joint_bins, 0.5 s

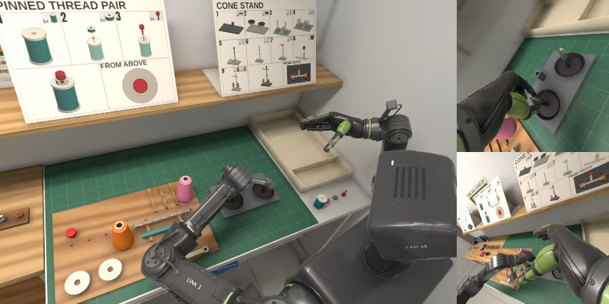R joints 33 51 22 138 90 -85 87, 357 -202 1183, 16 90 -42, 99 -17 0, 96, tips 15 -12 123, 21 106 124, 4 106 125, -13 107 122, -28 104 102. L joints 60 19 -65 107 43 -80 35, 465 -36 892, 2 1 -100, -77 64 -1, 8, tips 14 -31 124, 17 -64 126, 6 -43 74, -10 -42 63, -22 -41 58. Torso joints 380. Base. Camera 43 415 1681, 53 -48 -70, -56 -81 14

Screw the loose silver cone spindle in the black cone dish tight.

128 128 128 128 128 128 128 255 128 128 128 128 128 128 128 128 128 128 128 128 128 128 128 128 128 128 128 128 128 128 251 128 161 127 133 97 128 128 83 169 128 129 130 128 129 128 128 128 128 128
